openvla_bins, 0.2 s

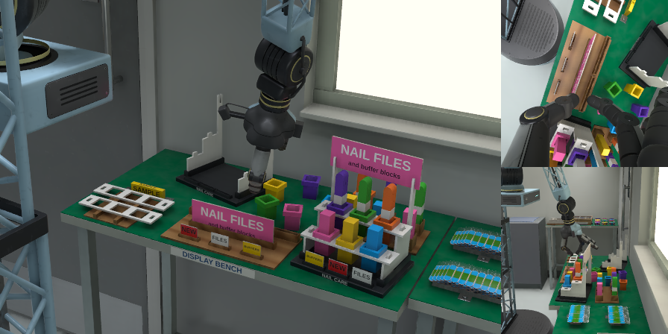R 15 21 1595, -17 79 59, 18 -56 81, 13, tips 0 -22 176, 30 125 157, 0 15 177, -30 121 160. Camera 1605, 2 -91 -41

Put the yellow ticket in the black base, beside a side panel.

127 141 117 132 138 143 14 128 127 128 128 128 127 128 127 127 128 128 128
